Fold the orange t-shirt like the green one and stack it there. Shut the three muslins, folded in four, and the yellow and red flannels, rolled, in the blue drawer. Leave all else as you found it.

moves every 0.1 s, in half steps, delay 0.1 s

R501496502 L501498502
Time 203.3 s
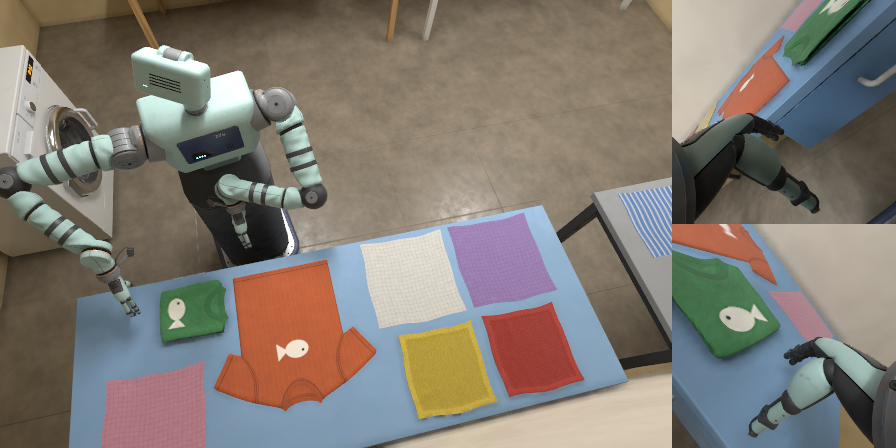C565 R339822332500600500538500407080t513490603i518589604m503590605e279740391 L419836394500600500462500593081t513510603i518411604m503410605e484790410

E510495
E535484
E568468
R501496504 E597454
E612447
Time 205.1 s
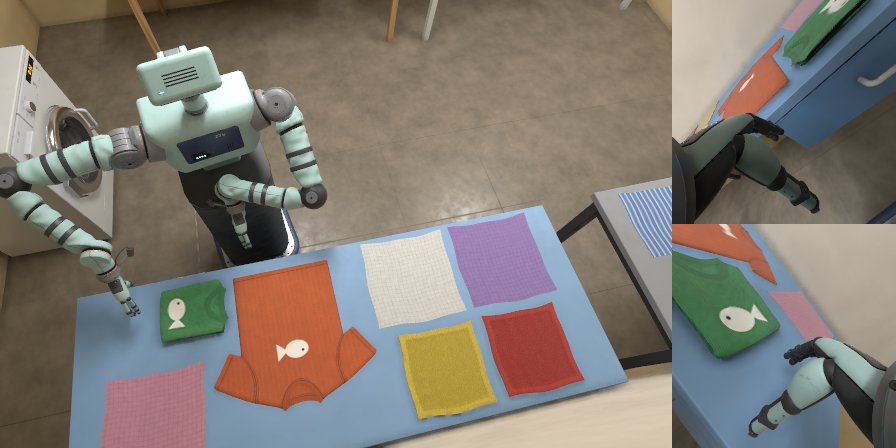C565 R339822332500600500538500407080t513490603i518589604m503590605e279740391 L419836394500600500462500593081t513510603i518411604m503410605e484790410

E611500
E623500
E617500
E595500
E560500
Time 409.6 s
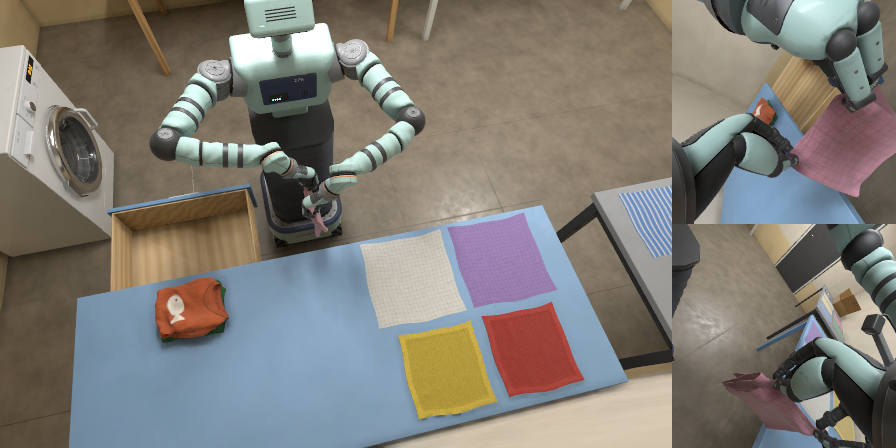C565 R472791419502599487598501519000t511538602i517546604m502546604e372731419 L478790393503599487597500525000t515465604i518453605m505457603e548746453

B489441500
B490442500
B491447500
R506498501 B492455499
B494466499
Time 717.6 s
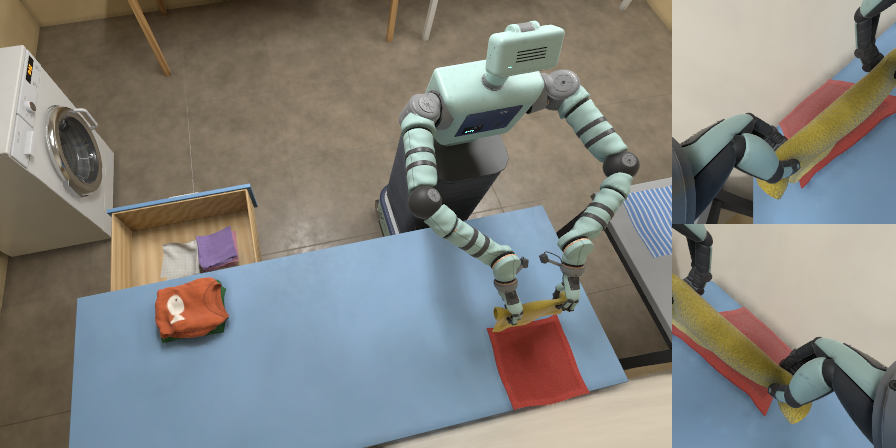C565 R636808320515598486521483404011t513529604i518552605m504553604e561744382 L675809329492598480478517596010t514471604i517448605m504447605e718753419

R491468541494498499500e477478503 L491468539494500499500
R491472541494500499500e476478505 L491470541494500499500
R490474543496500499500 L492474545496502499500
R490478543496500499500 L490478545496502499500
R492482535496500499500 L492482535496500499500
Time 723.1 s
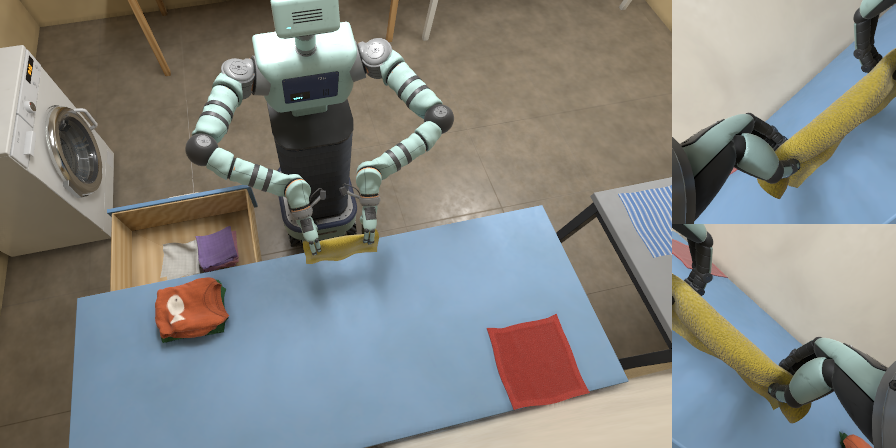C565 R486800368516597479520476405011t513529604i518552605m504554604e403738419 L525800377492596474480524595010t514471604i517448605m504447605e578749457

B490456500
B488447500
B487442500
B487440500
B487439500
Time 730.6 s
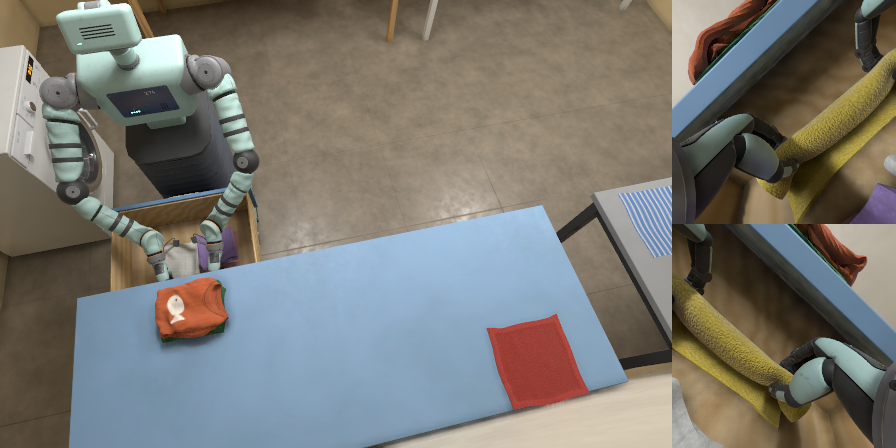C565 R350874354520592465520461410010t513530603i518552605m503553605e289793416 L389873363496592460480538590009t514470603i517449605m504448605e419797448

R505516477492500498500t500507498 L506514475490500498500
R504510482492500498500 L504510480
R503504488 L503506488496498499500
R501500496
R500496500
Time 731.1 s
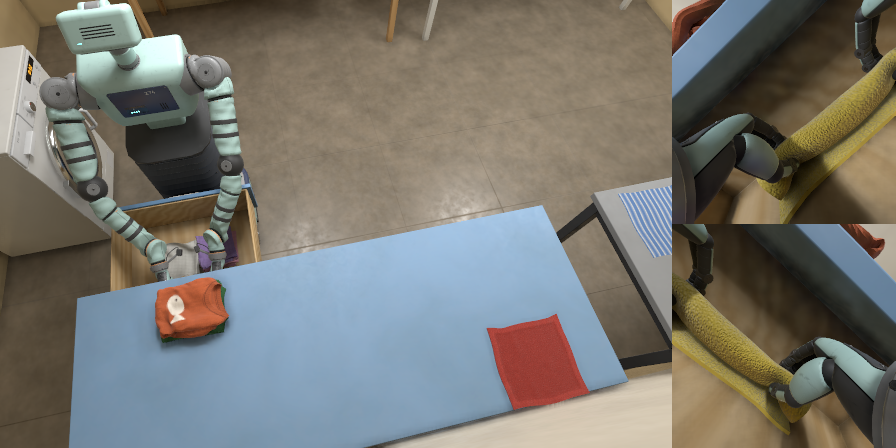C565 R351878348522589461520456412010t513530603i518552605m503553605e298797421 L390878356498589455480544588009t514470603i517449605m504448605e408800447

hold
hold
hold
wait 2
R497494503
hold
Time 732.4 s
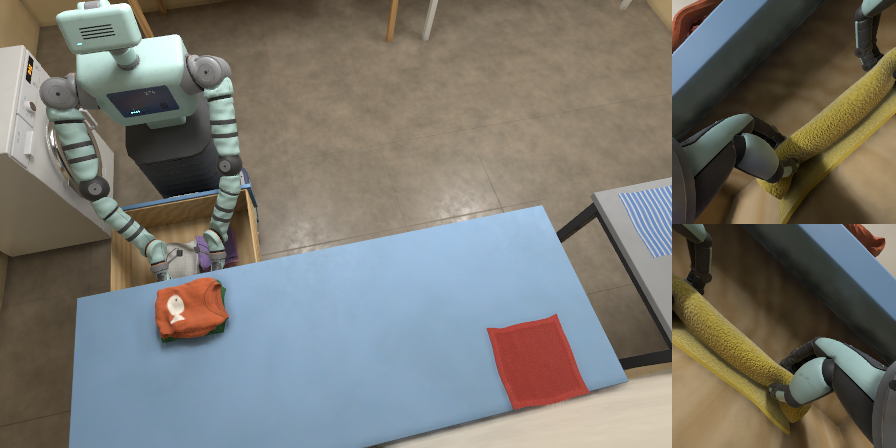C565 R351878348522589459520455413013t513528604i518554605m503555606e298798421 L390878357498589454481545587012t514471604i517447605m504446605e408800448

R497498514500500500500t499474501i500523500m500517500 L499498514502500500500t499527501i500477500m500478500
R497496514504500501500t499478499i500519499m500516499 L499498514506500501500t500522500i500481499m500483499
R497496514508500502500t500488499i500509499 L497496514506500501500t500512499i500491499
R497496514508500502500t500491499 L497494514508500502500t500509499
R497496514508500502500t500492499 L495494513508500502500t499508499m500499500e518490494
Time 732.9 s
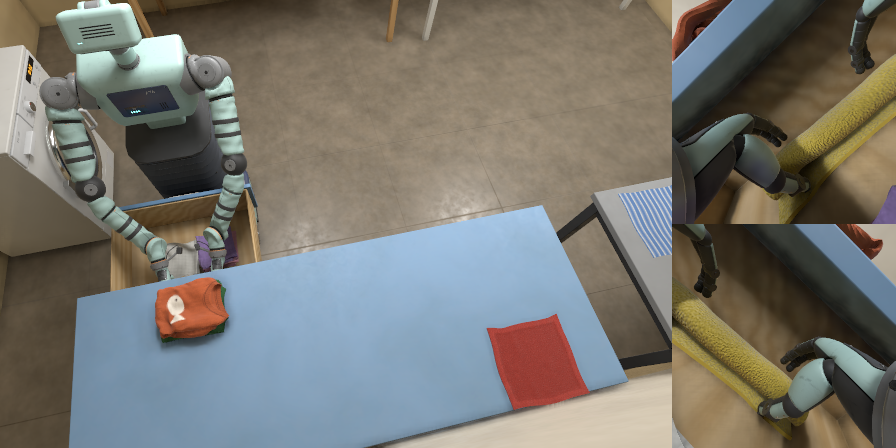C565 R350878351521591463520459411059t513505605i518577605m503576605e294796420 L389878360497591458480541589060t513496605i517424605m503423605e413799448

R495494513508500502500t500493499 L497494514506500501500e516490493
R497494514506500501500 L497494514506500501500e513494499
R497490512t500505500i500495500m500495500 L497490512t500495500i500505500m500505500e512494501
R498484510 L498484510
R499484506i500495500m500495500 L501484506t500494500i500505500m500505500
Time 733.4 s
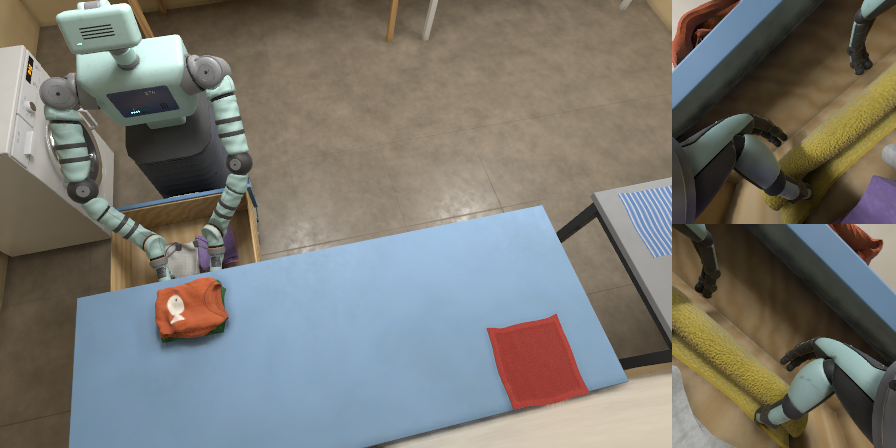C565 R350877354520592467520463409058t513503604i518573605m503573605e289794417 L389876363496592462480537591058t513497604i517427605m503426605e419797448

Rt500506500i500495500m500495500 Lt500494500i500505500m500505500
Rt500506500i500495500m500496500 Lt500495500i500504500m500505500
Rt500502500i500499500m500499500 Lt500498500i500501500m500501500
Rt500506500i500497500m500498500 Lt500495500i500503500m500501500
Rt500502500i500499500 Lt500498500i500501500m500501500
Rt500504500i500497500 Lt500497500i500502500
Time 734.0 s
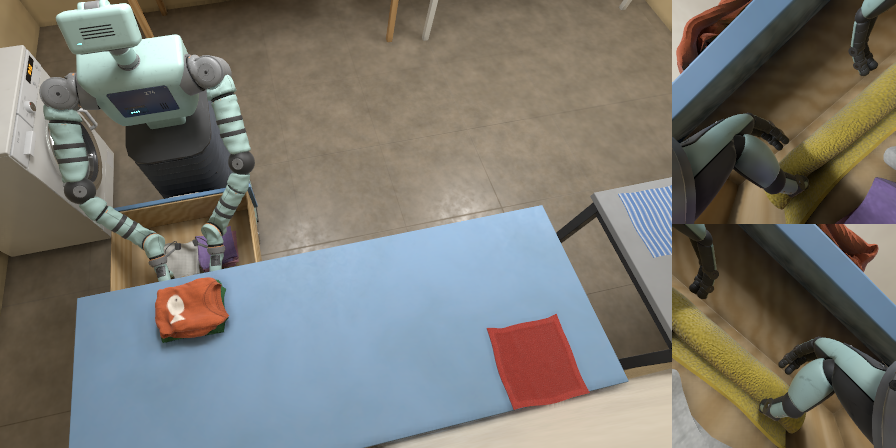C565 R350876354520592467520463409045t513510604i518568605m503569605e289794417 L389876363496592462480537591046t513490604i517432605m504431605e420797448

Rt500500501i499500500 L500498500t500493500i500505500m500504500
R500498500i500501500 Lt500499500i501500500m500501500
Rt500499500i500501500 Lt500501500i500499500
hold
Lm500499500
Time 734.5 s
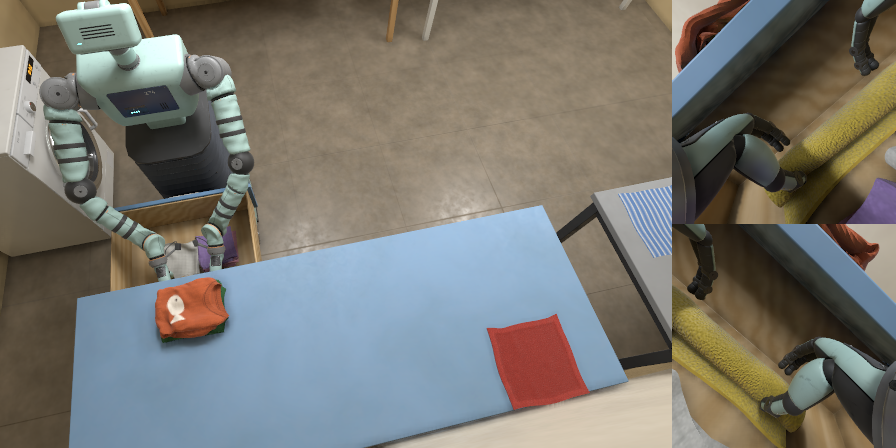C565 R350876354520592467520463409044t513511605i518568605m503568605e289794417 L389876363496592462480537591043t512488604i518433605m504433605e419797448

hold
R499494504 L500494502
R498484508 L499486506
R495472511502500500500e483480484 L497474512
R494462517e472472479 L496462520
R494454525e465474482 L494454525
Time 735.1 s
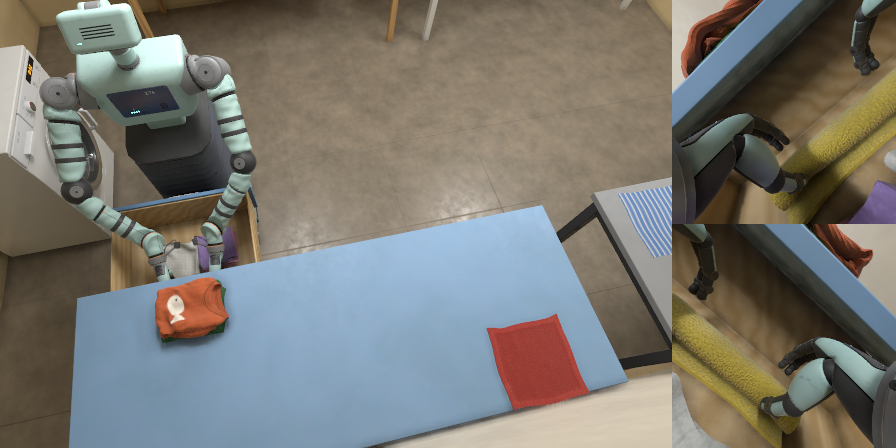C565 R349872356520592467520464409044t513511604i518568605m503568605e284790414 L388872365496592462480537591044t512489604i517433605m504432605e424795448

R493452533502500500500e460474485 L493452533502500502500
R491454539504500501500e462474488 L491454539505500503500
R491460541506500501500e465476490 L491458541506500501500
R491460539508500502500e469478491 L491460539506500501500
R492458537508500502500e471476492 L492460537508502502500
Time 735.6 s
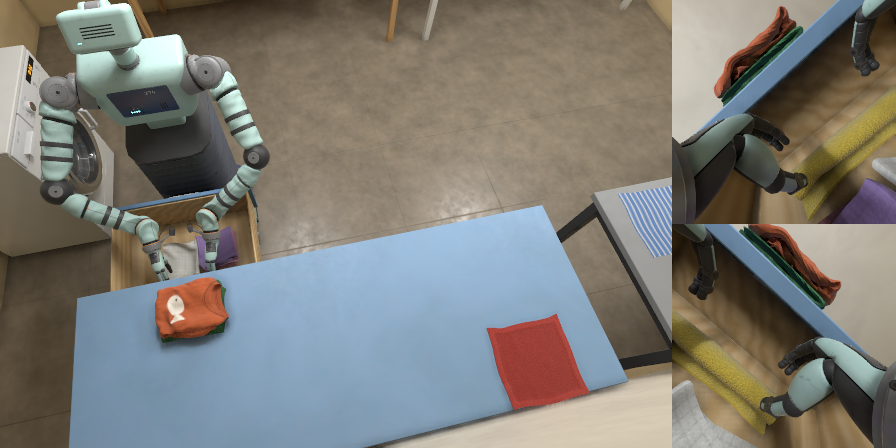C565 R347861365519594471520467408044t513511604i518568605m503568605e274783411 L386861374495593465479533592044t512489604i517433605m504432605e436790451

R492456535506500501500e475474492 L492456535508502502500
R492454535506500501500e477472493 L493454533508500502500
R493454533508500502500e479472491 L493454533508500502500
R493454531508500502500e479472491 L493452533508500502500
R494452529508500502500 L494452529508500502500
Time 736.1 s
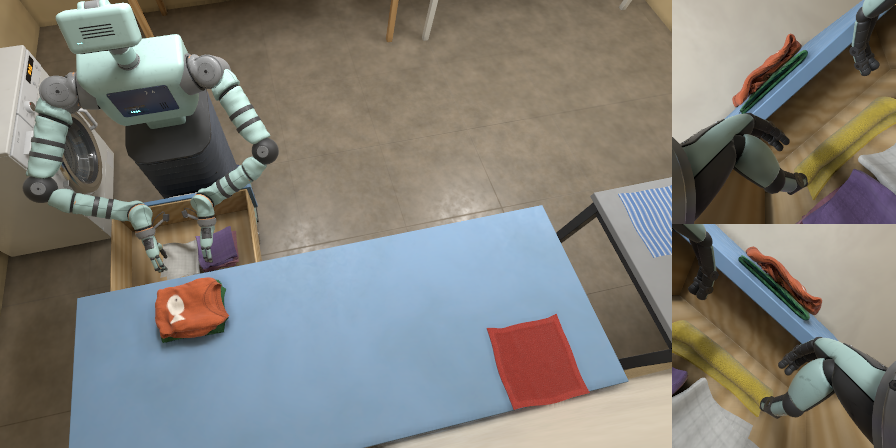C565 R345849375518596477521473406044t513511604i518568605m503568605e267776409 L384849384493596472479526594044t512489604i517433605m504432605e444785453

R494448525508500502500 L495448523506500501500
R496446520508500502500 L496446520506500501500e514472493
R497444512506500501500 L497444512506500501500e511466488
R499442504504500501500 L499444506506500499500
R500442500504500501500e496458491 L498442500
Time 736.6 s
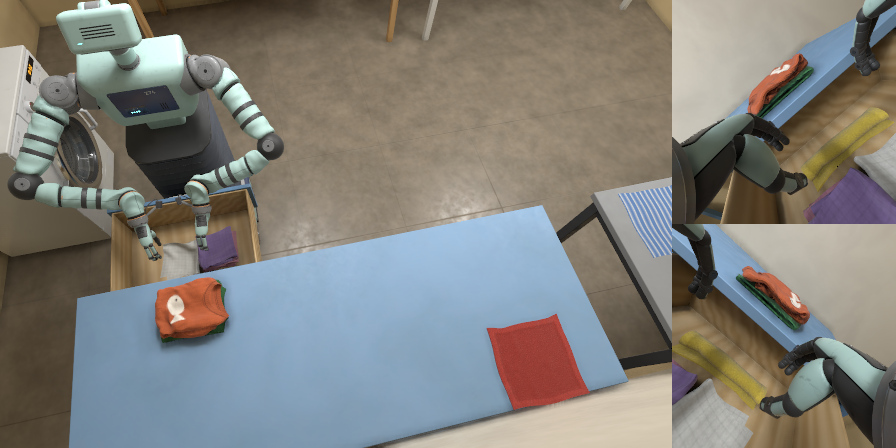C565 R344835380516597483521480404044t513511604i518568605m503568605e262767407 L383835389492597477479520596044t512489604i517433605m504432605e448777452

R502442498504500501500e498456489 L500442498502500500500
R501442494e498458491 L501442496504500501500
R502444492502500500500 L502442490
R503444488 L503444486
R503446484 L503448486
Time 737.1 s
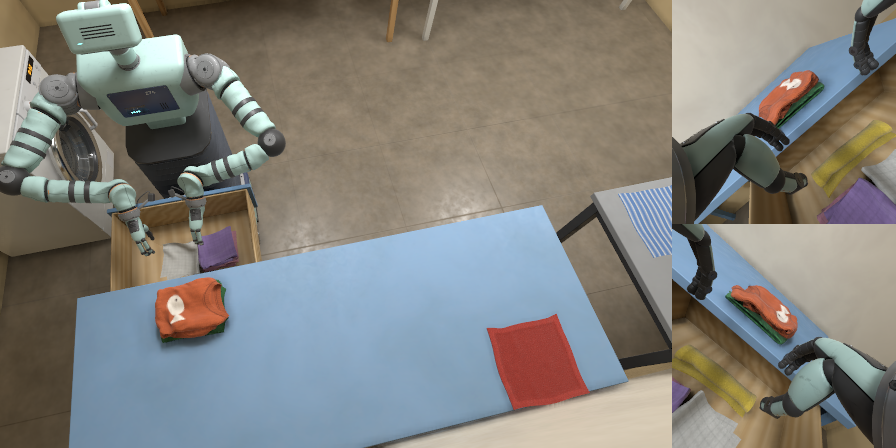C565 R344820378516598486521482404044t513511604i518568605m503568605e261756405 L384820387492598480479518596044t512489604i517433605m504432605e450769449

R503456486 L503456486
R504468491 L503468488
R501482494 L501482496
L500492500
hold
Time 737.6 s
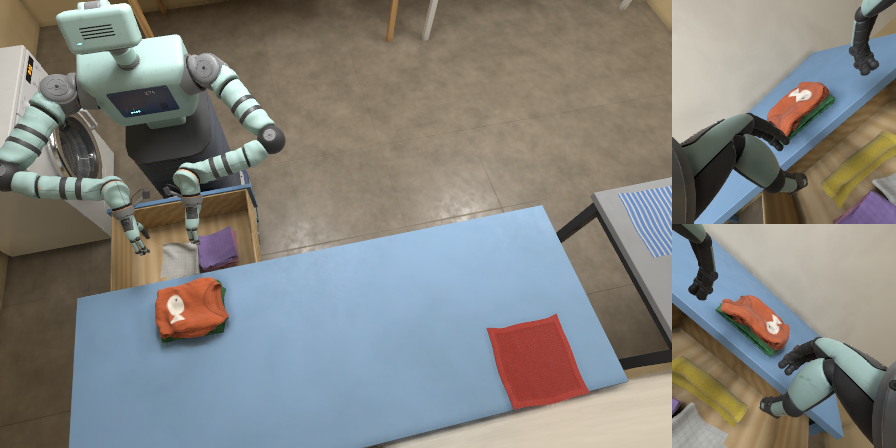C565 R345812375516598486521482404044t513511604i518568605m503568605e261752404 L384812384492598480479518596044t512489604i517433605m504432605e450765448

hold
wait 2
R499512504502500500500t500502500i500499500m500499500 L499512504502500500500t500497500i500502500m500501500e498502500
R499528504t500507500i500496500m500498500 L499528506t501493500i500504500m500502500e496510501
R501542504502498500500t500505500i500495500m500495500 L499544506502500500500t500495500i500504500m500505500e493524503
R501556504i500497500m500498500 L498556508502498502500i500502500m500502500e493532505
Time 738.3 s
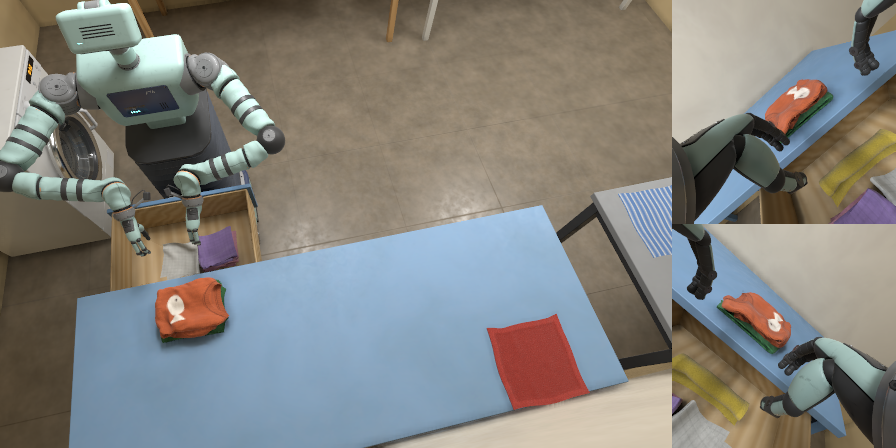C565 R345816375516598487521484404039t513514604i518566605m503566605e262755405 L384816384492598481479517596038t513485604i517435605m504433605e449767448

R500560502502500500500i500498500m500498500 L499560506502498502500i500502500m500502500
R499560504t500504500i500495500m500495500e514534503 L497560505504500501500t500496500i500505500m500505500
R499562504502500500500 L499560504
R500562502504500501500t500504500i500495500m500495500 L499560504502500500500t500496500i500505500m500505500
R500560500t500504500i500494500m500495500 L500562502502500500500t500496500i500505500m500505500
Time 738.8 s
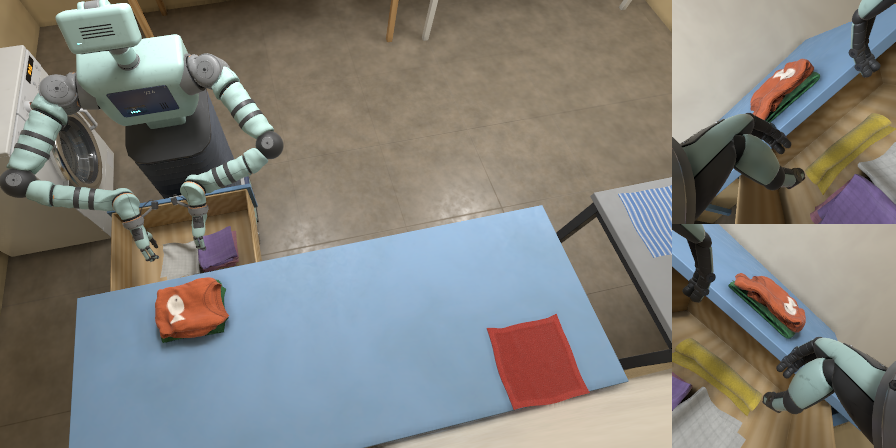C565 R345834376515598489522486403028t513519604i518560605m503560605e265766406 L384834385491598484478514597028t513481604i517441605m504440605e446777450

R500560500502500500500t500506500i500494500m500495500 L500562498504500501500t500494500i500505500m500505500
R498562498502500500500t500504500i500494500m500495500e520532504 L501562496t500496500i500505500m500505500e482524498
R499560494502500500500t500504500i500494500m500494500 L501560494502500500500t500494500i500505500m500505500
R502558490504500501500t500504500i500494500m500495500 L502558492502500500500i500505500m500505500
R503558488i500494500m500494500 L502558490502500500500t500496500i500505500m500505500
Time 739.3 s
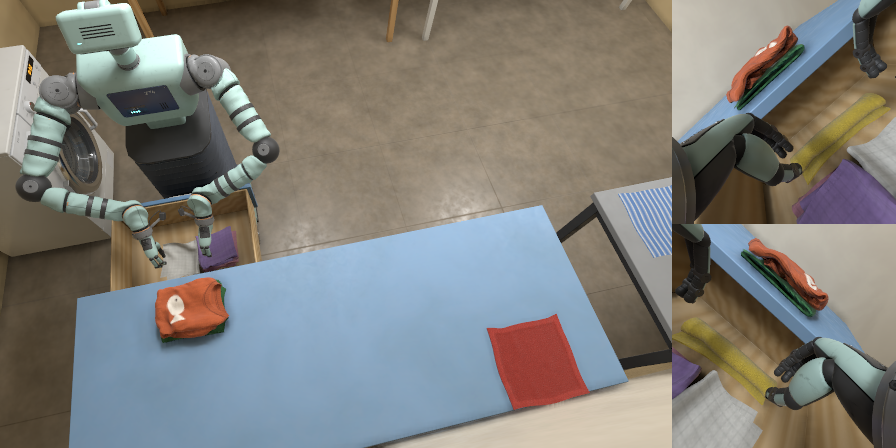C565 R345852374514599492522489403015t513524605i518551606m503553606e269775408 L384852384490599487478511597015t513475604i517448605m504447605e441785450

R503560488t499505500m500495500 L503560488t500496500i500505500m500505500
R503558488t499505500i500495500m500494500e530534511 L503558486t500496500i500505500m500505500e468524495
R503556484t500505500i500494500m500494500 L504556482t500496500i500506500m500505500e466522495
R505556479498500500500t500505500m500495500 L505556479498500500500t500496500i500506500m500505500e462524496
R505556477496500499500t500505500 L505556479496500499500t500496500m500505500e458526497
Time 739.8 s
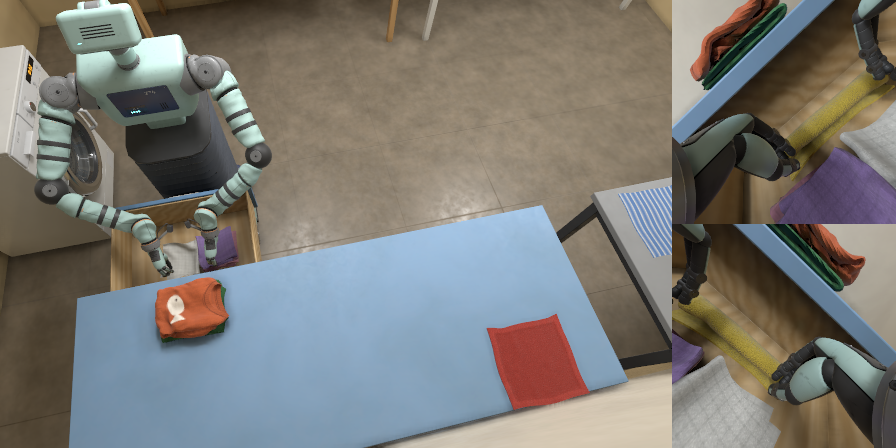C565 R346869370514599493522490403001t513531605i518544606m503544606e277785411 L385869379490599488478510597002t513469604i517455606m504454606e432792450

R505552477494500499500t500505500 L505552479494500499500t499495500e453526498
R504542482494500499500t500504499i500498499m500498499 L506540483494500499500t500497500m500501500
R503526488494500499500t501504498 L505528489494500499500t500495498i500505498m500502499
R501512496t501507497i499493497m500496498 L501514494t501491496i500507497m500503498
Rt502511496i499492496m500496498 Lt501493497i500507497
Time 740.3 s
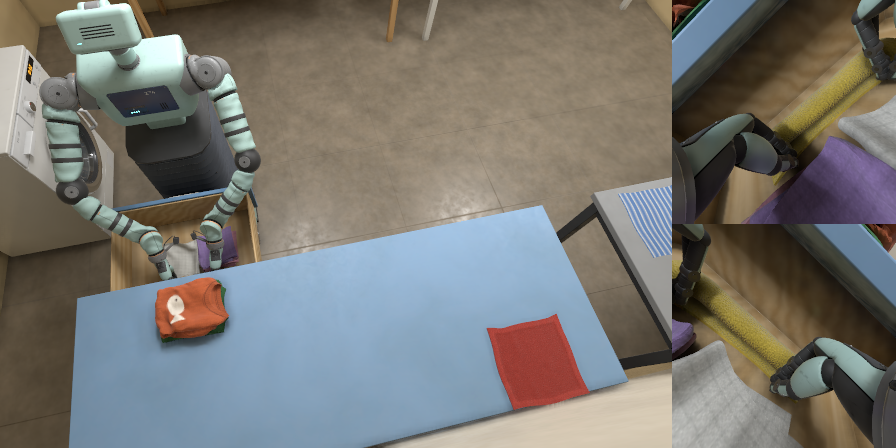C565 R347881364515598489522486404000t512533605i518540605m503541605e285792416 L386881374491598484479514597000t513466605i518458605m504459605e423797450

R500496502498500500500t502513496i499492497m500496499 Lt501489497i499509497m500503499
Lt501490497m500503499
hold
Ri499493497
Rm501497498 Lt502490496
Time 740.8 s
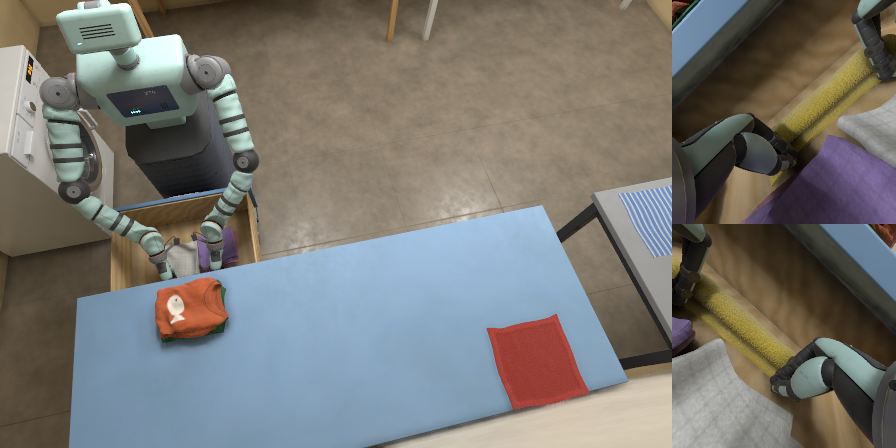C565 R347881364515598488522485404000t511534604i518539604m503539605e285793416 L386881374491598483478514597000t512464604i518459605m503460605e423797450

L500496502498500500500i498509496m500503499
R501496496496502499500 L502496498494500499500
R502496490490502498500 L504496493490498498500
R503498488486500497500 L505496487486498497500t502489496
R503498486484500497500 L503496484482500496500
R504496482482500496500 L504496482482500496500
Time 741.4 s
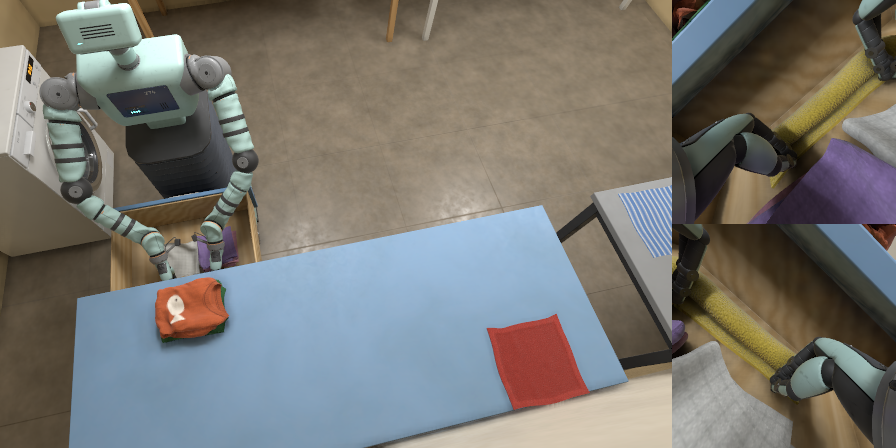C565 R348881362516597481521477405000t512534605i518539604m504539605e286796418 L387881371493597475478523595000t511465604i517459605m503461605e421800451

R504498482482500496500 L504498482484500497500
R504496482484500497500 L506498483484500497500
R503496484486500497500 L503496484484500497500
R502498482486500497500 L503496484486500497500
R504498482486500497500 L504496482486500497500
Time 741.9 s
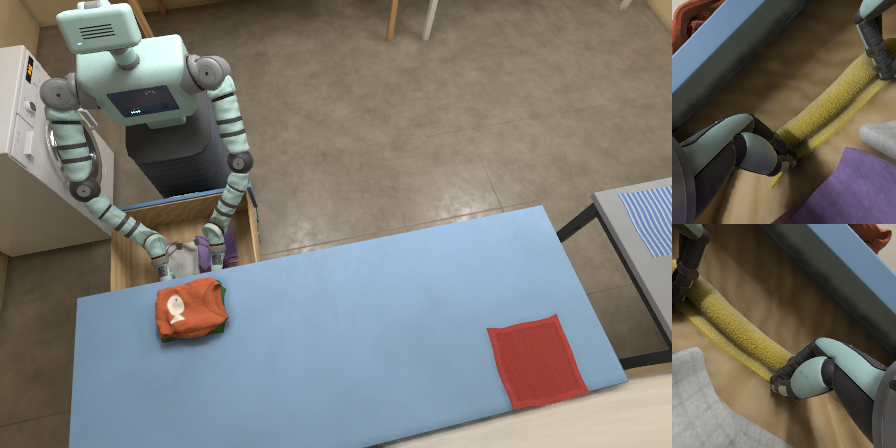C565 R349881356520592467520463409000t512534605i518539604m504539605e291800422 L388881365496592461479537591000t511465604i517459605m503461605e415803452

R504496482486500497500 L504496482486500497500
R503494484486500497500 L503496484488500497500
R503494488490500498500 L503496486490500498500
R502496492494500499500 L502494492494500499500
L500494498
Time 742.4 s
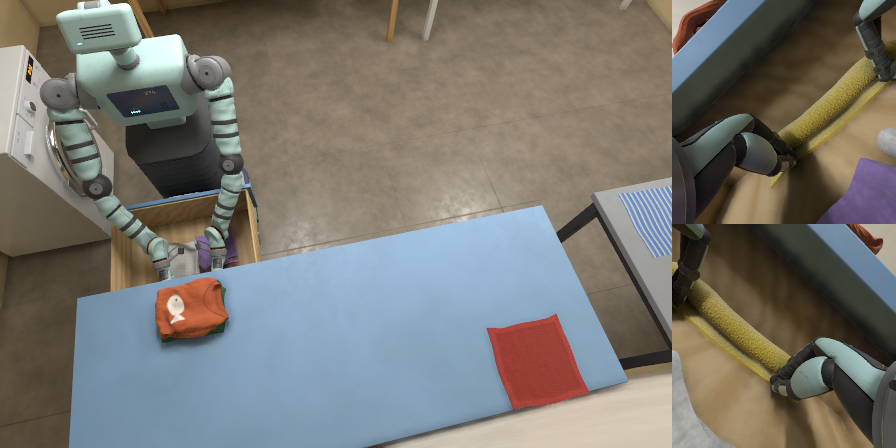C565 R350881351522588458520454414000t511534605i518539604m504539605e299802426 L389881360498588452480547586000t511465604i517459605m503461605e406803451

R500494502
hold
hold
R497488514 L497488514
R494478525502502498500 L496480526502500500500
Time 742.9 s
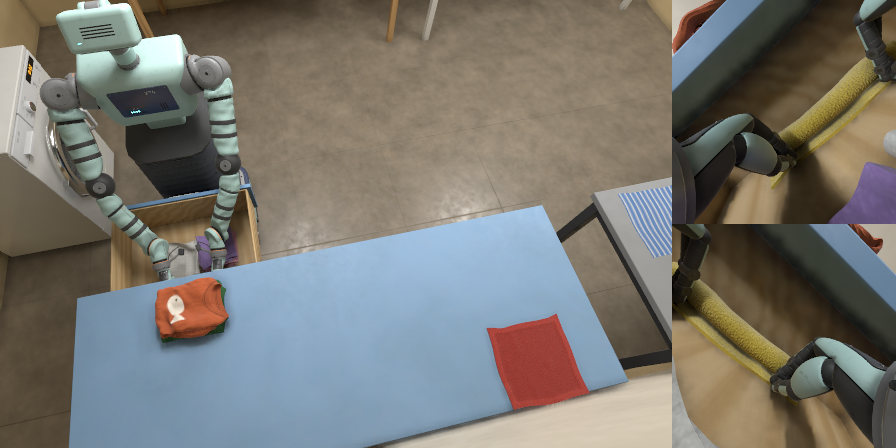C565 R351881351522588457520453414000t511534605i518539604m504539605e296802425 L389881360498588452480547586000t511465604i517459605m503461605e409804452

R490464535506502499500e428482472 L495466534504500501500
R489454539510500502500e427472470 L491454539508500502500e577486513
R492448537512498503500t502508497i499496498m500500499e435468471 L491446539512500503500t502493497i500505498m501500499e570478507
R492444535514498503500t502504499i500501500m500502500 L492444535514502503500t502498499i501500499m500497500
R493442533514500503500t501496500i500506500m500509501 L493444533514502503500t501505500i501491501m500491501
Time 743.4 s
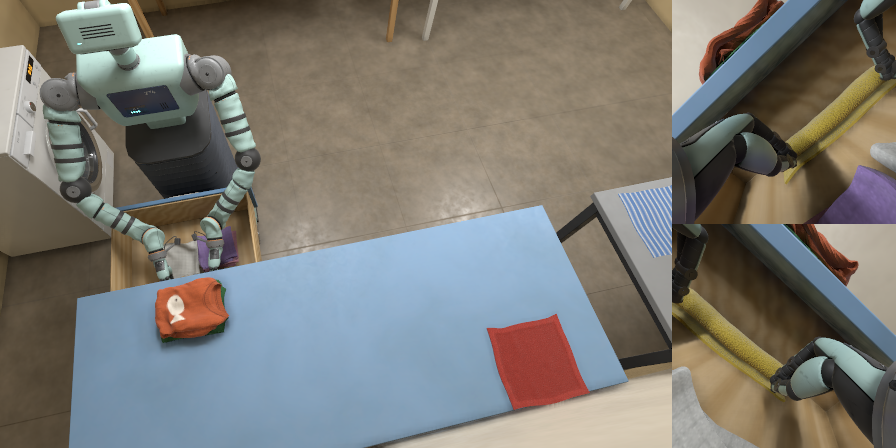C565 R348871360521591464520460410000t511534605i518539604m504540605e277795418 L387871370497591458479540589000t512465604i517459605m503460605e429800455

R493442531514500503500t501500500i500506501m500504501 L493444531514500503500t501502500i501496500m500495500
R493444531512500503500t501495500i500510501m500508500e465466482 L491444531512500503500t501506500i500493500m500493500e536476502
R493444533510500502500t501499500i500505501m500502500e470466485 L491444533510500502500t500503501i500497500m500497500e533476501
R493444533508500502500t501495500i500507500m500506500e472470488 L492444535508500502500t500505500i500495500m500495500e530478503
R493444533508500502500t500498500i500502500m500502500e474472490 L493444533508500502500i500497500
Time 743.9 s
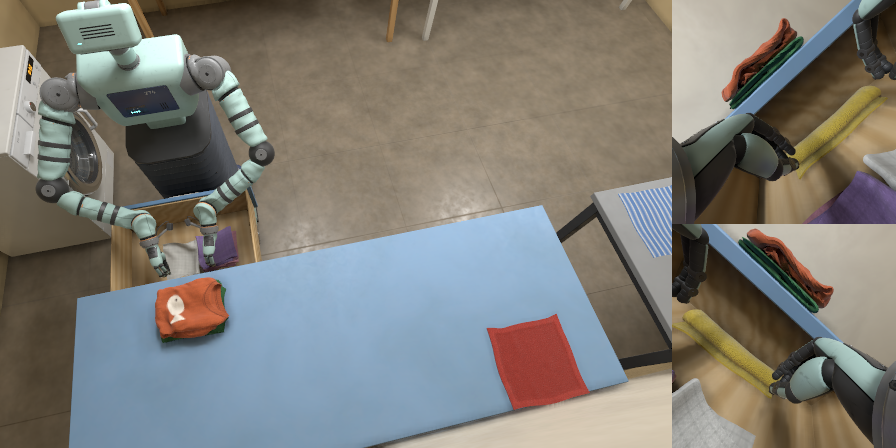C565 R346856369518595474520470407005t513531605i518548606m504548605e267786414 L385856379495595469479530593006t513470604i518451605m503452605e439794457

R493444531508500502500t500495500i500505500m500505500e475472491 L493444531508500502500t500504500i500496500m500495500
R496440528508500502500t500498500i500502500m500502500e480470489 L492442527508500502500i500498500m500497500
R495440521508500502500t500495500i500505500m500505500e484468488 L495440521508500502500t500504500i500496500m500496500
R497438516508500502500t500498500i500501500m500502500e486464489 L497438516508500502500
R498436508506500501500t500495500i500505500m500505500e490462488 L498436508506500501500t500505500i500495500m500496500
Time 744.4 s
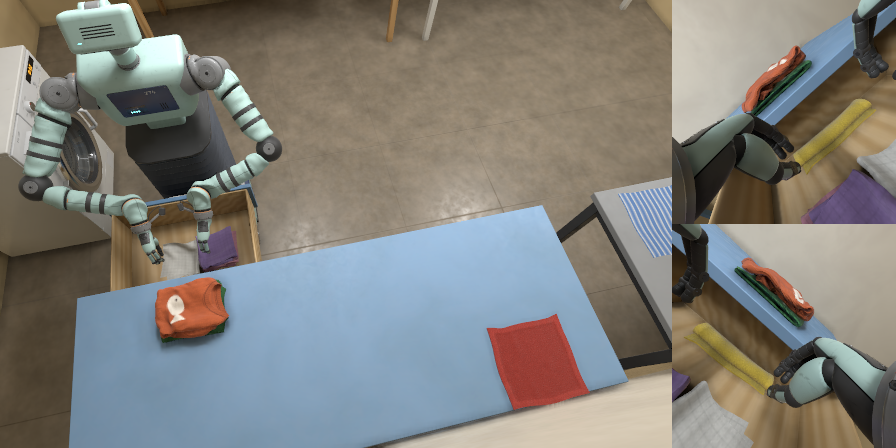C565 R344840376517597481521477405015t513526605i518553606m504553605e261778411 L384840386493597475479523595016t512475604i518446605m503446605e445788457

R500434502506500501500t500498500i500501500m500501500e493460486 L500434502506500501500t500503500i500497500
R500434500506500501500t500494500i500506500m500505500e495460487 L500436498506500501500t500505500i500496500m500496500
R501434496506500501500t500498500i500502500m500501500e497460487 L499436496504500501500t500503500i500498500
R502434492504500501500t500494500i500506500m500506500e499458487 L501436494504500501500t500505500i500495500m500495500
R504436493504500501500t500499500i500501500m500501500 L502434492504500501500t500503500i500497500m500497500
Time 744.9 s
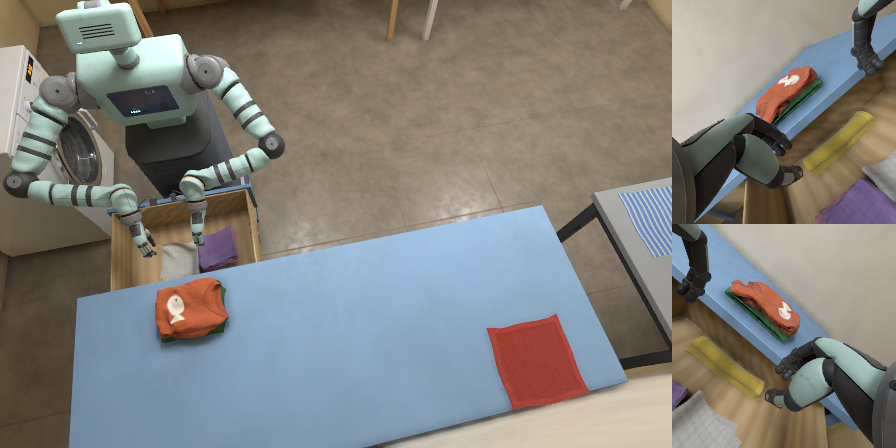C565 R344823376516598486521483404025t512521605i518558606m504558605e259767408 L384823386492598480479518596026t512480604i518441605m503441605e448780453

R503436488504500501500t500494500i500506500m500506500 L503434488504500501500t501505500i500495500m500495500
R503440486t500499500i500501500m500501500 L503438486t501503500i500498500m500498500
R503450486502500500500t500495500i500505500m500505500 L503450486502500500500t500504500i500496500m500496500
R502464490 L502464490t500503500
R501480496 L501480496
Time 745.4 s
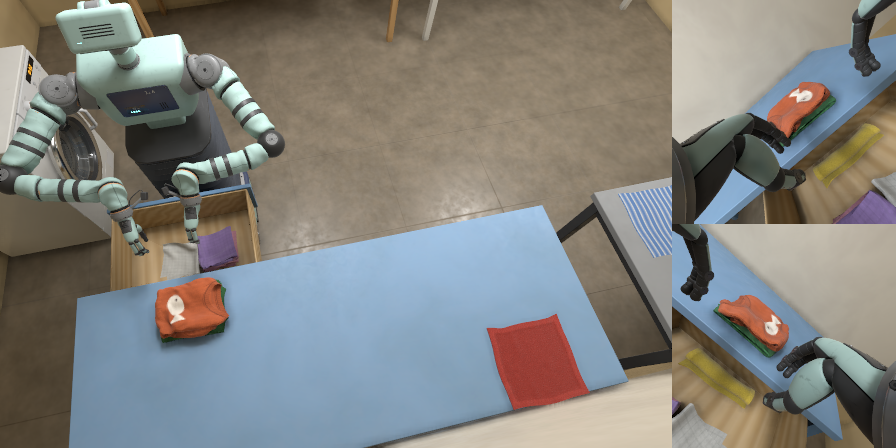C565 R345808373515598489521486403035t512516605i518563606m504563605e259758406 L384808382491598483479515597037t513485604i518436605m503436605e448772450

R500492500
Rm500501500
hold
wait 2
B500503500
B500511500
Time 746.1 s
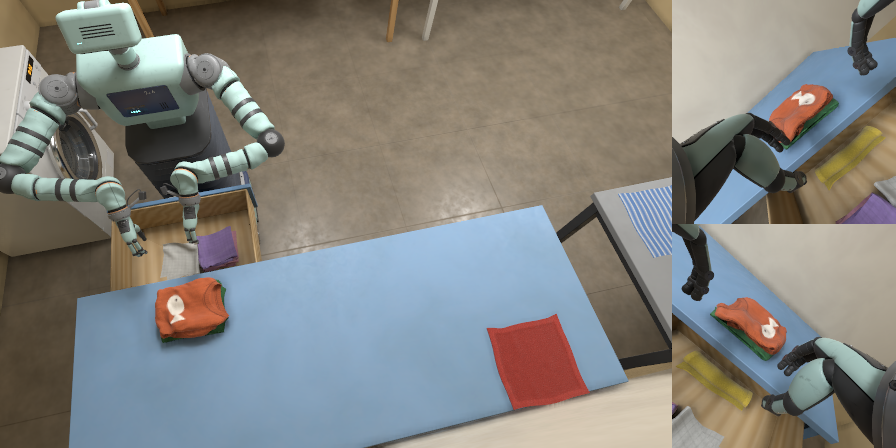C565 R345807372515598489521486403039t512513605i518565606m504566605e260757406 L384807382492598483479515597040t513487604i518434605m503434605e449772449

B500523500
B501535500
B501545500
L510498502 B501553501
B500559501
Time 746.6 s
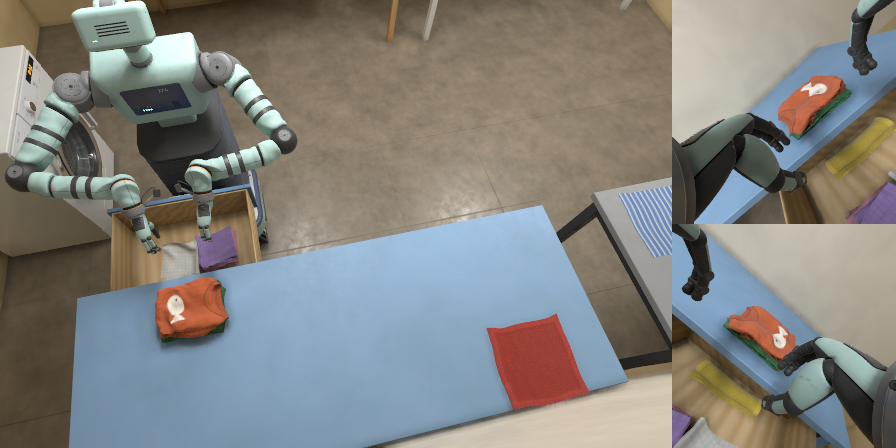C565 R363807376515598489521486403039t512513605i518565606m504566605e280758410 L402807385492598483478515597040t513487604i518434605m503434605e469772454

B500563501
B501564501
B501562501
B501558500
B501552500
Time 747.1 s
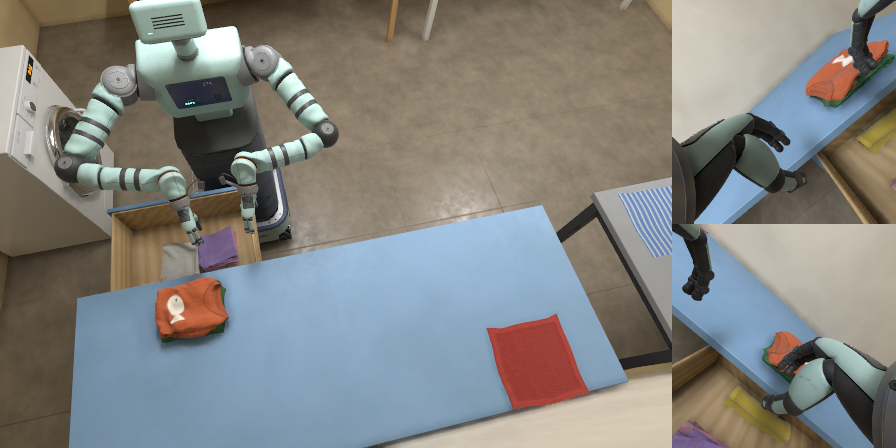C565 R397807383515598489521486403039t512513605i518565606m504566605e313757417 L436807393491598483478515596040t513487604i518434605m503434605e502772461

B501543501
B500533501
B500522500
B500511500
B501507500
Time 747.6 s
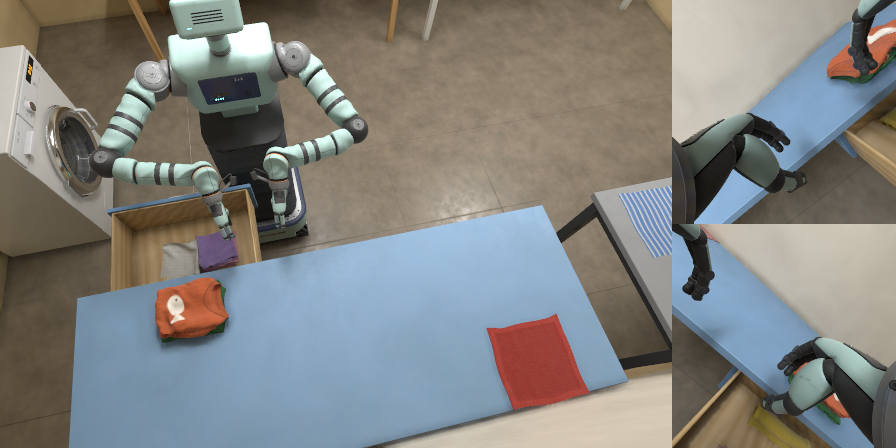C565 R416807387515598489522486403039t512513605i518565606m504566605e329757420 L455807397491598483478515596040t513487604i518434605m503434605e518772464

B504514500
B507526500
B510538500
B512548500
B514555500
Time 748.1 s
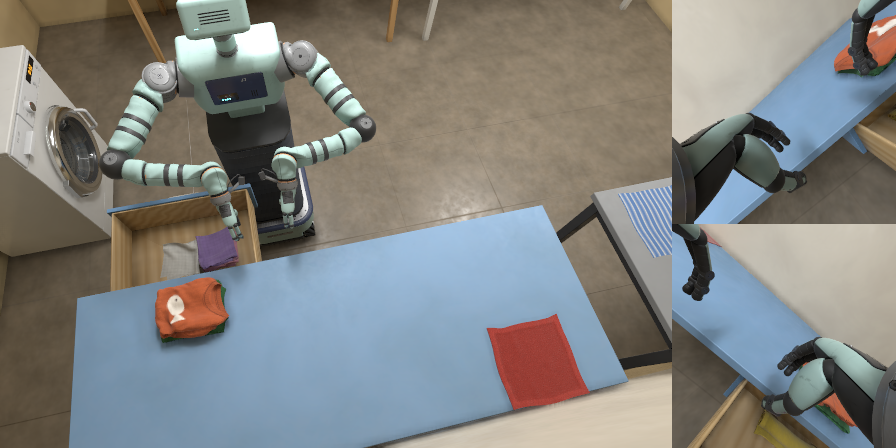C565 R429807386516598489522486403039t512513605i518565606m504566605e347758419 L468807396492598483478515596040t513487604i518434605m503434605e536772464

B515559501
B515561501
B515560500
B514556500
B513551501
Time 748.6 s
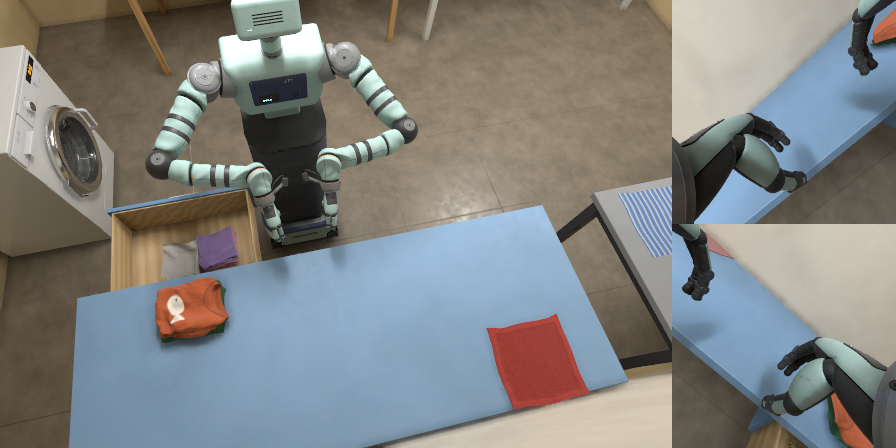C565 R463807385515598489522486403039t512513605i518565606m504566605e380757419 L502807395491598483478515596040t513487604i518434605m503434605e569772463

B511543501
B508533500
B505521500
B502509500
B502504500
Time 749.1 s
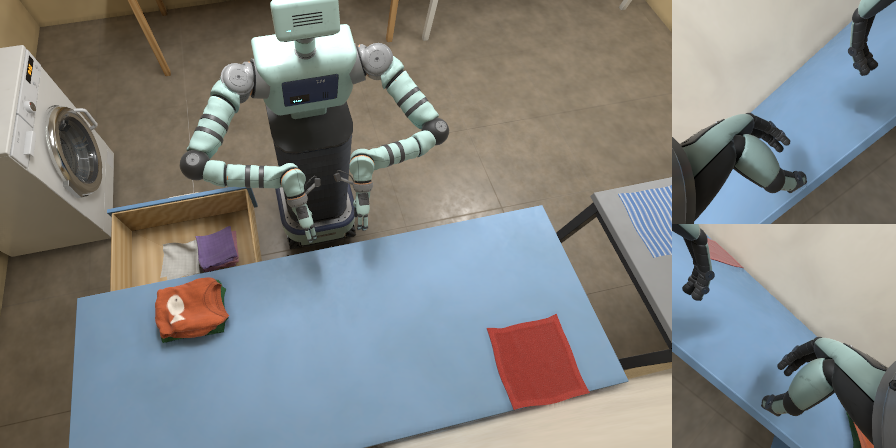C565 R483807385515598489522486403039t512513605i518565606m504566605e396757418 L522807395491598483478515596040t513487604i518434605m503434605e585772463

B504507500
B508514500
B511521500
B514528500
B518534500
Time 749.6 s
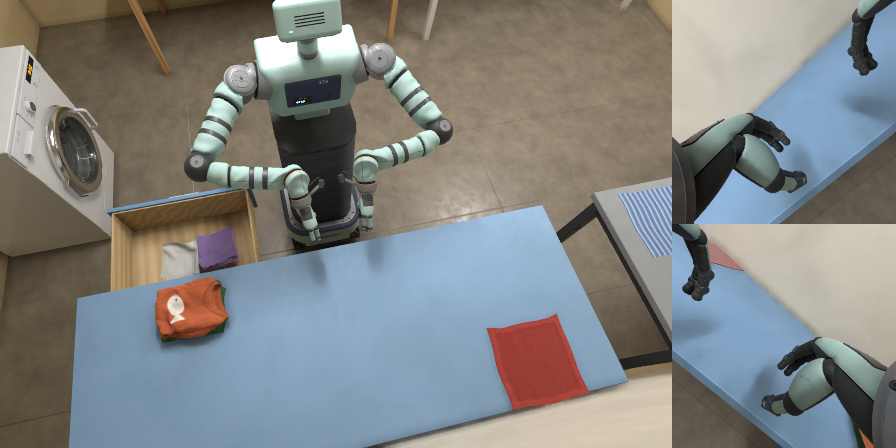C565 R490807383516598489522486403039t512513605i518565606m504566605e407758415 L529807393492598483478515596040t513487604i518434605m503434605e595772461

B521539500
B523543500
B525547500
B527552501
B529556501
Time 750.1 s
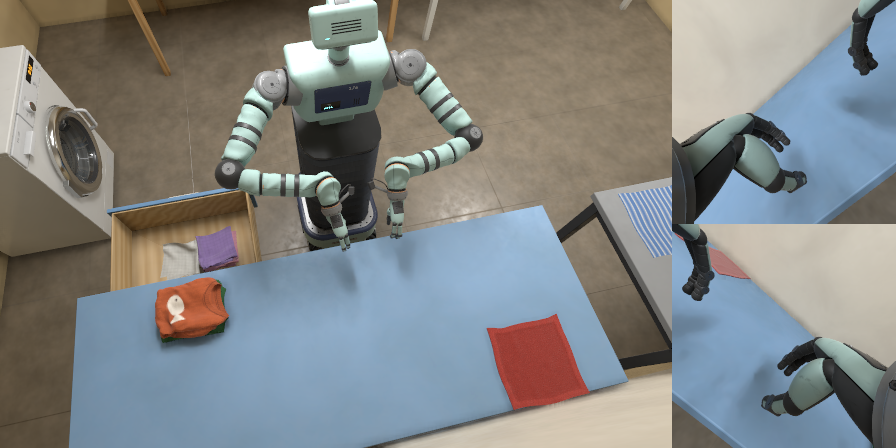C565 R516807376516598489522486403039t512513605i518565606m504566605e433758408 L555807386492598483478515596040t513487604i518434605m503434605e622772453

B531558500
B532560500
B532562501
B533563501
B533563500
